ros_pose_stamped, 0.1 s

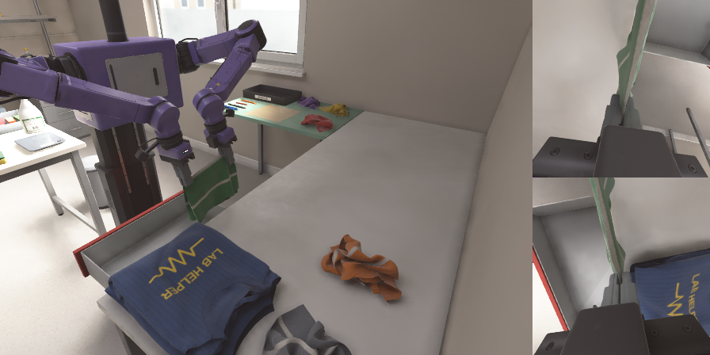R 429 -92 963, 10 15 -98, 99 2 11, 5. L 423 95 955, 9 24 -97, -100 -1 -9, 7. Base. Camera 1076 -549 1416, -52 69 -50, 79 61 0
right_pose: {position: {x: 0.4291, y: -0.0922, z: 0.9634}, orientation: {x: -0.694, y: -0.715, z: -0.088, w: 0.015}}
right_gripper: {position: 0.0055}
left_pose: {position: {x: 0.4231, y: 0.0953, z: 0.9550}, orientation: {x: -0.709, y: 0.693, z: 0.053, w: 0.118}}
left_gripper: {position: 0.0070}
base: {forward: 0.0000, left: 0.0000, turn_left: 0.000}

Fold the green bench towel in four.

right_pose: {position: {x: 0.4593, y: -0.0682, z: 0.9732}, orientation: {x: -0.694, y: -0.714, z: -0.089, w: 0.015}}
right_gripper: {position: 0.0071}
left_pose: {position: {x: 0.4542, y: 0.1192, z: 0.9638}, orientation: {x: -0.709, y: 0.692, z: 0.054, w: 0.123}}
left_gripper: {position: 0.0000}
base: {forward: -0.0002, left: 0.0000, turn_left: 0.000}
